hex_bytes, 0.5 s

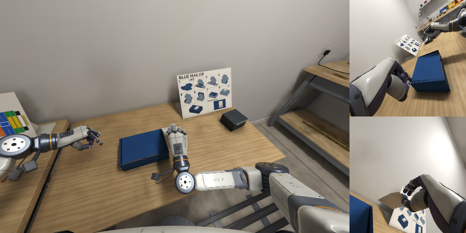R -11 442 344, -8 39 92, -12 -92 38, 16, tips 15 31 125, 24 62 126, 7 62 125, -10 40 66, -22 39 59. L -334 451 282, 39 90 21, -66 43 -62, 0, tips 21 -44 80, 17 -48 124, 6 -44 74, -10 -40 66, -22 -39 60. Base. Head 0 45. Camera 615, 0 71 71, 100 0 0

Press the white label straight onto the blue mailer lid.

CB179A7777F581E80AD807FB80E7F78008008008008008008008008008008008007E7555A5894A95A99EFFF800800800800800800800800800800800800800800800800800800800800
